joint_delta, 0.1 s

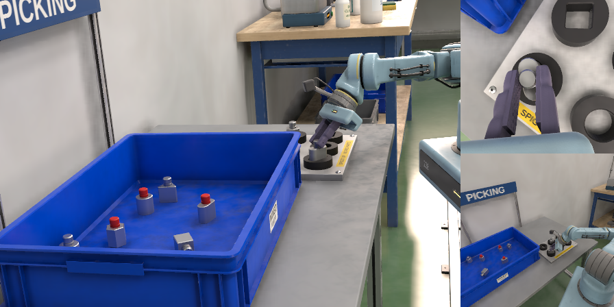R joints 107 100 88 142 88 -60 30, 392 -182 74, 66 30 -69, 41 -91 0, 17. Torso joints 518. Base. Camera 652 1331 542, -4 -95 -30, -99 7 -8

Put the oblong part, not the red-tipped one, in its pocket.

R501507492499491500497483 B500500500
